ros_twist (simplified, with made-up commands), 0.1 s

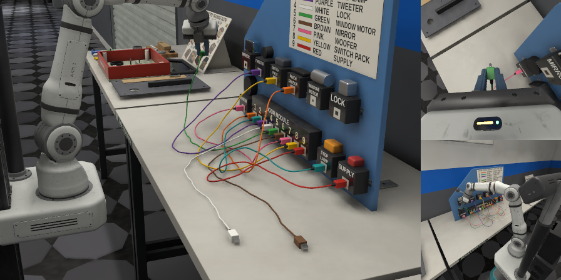R 574 245 260, 23 47 -85, 90 -44 0, 17. Base. Camera 36 -1516 604, 29 90 -34, 95 -31 -1

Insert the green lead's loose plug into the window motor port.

twist: {linear: {x: 0.031, y: -0.252, z: -0.007}, angular: {x: -0.01, y: 0.02, z: -0.48}}
gripper: {position: 0.000}
cmd_vel: {linear: {x: 0.000, y: 0.000}, angular: {z: 0.00}}
